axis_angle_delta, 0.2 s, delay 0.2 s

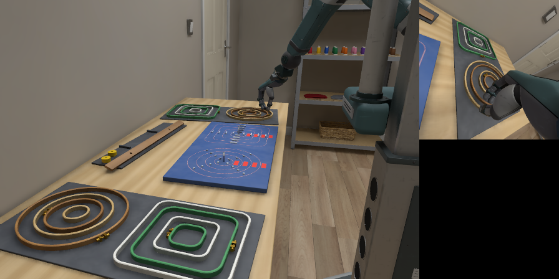R 454 453 66, -2 -2 -100, 68 74 -3, 13, tips 15 33 124, 21 60 125, 4 61 125. Base. Camera -909 378 400, 91 22 -34, 23 -97 0

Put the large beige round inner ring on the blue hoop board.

position: 0.4 -0.1 -4.2; rotation: 0.47 -0.78 -0.42 0.7; thumb: 0.0 0.1 0.0; index: 0.0 0.0 0.0; middle: 0.0 0.0 0.0
base: 0.0 0.0 0.0
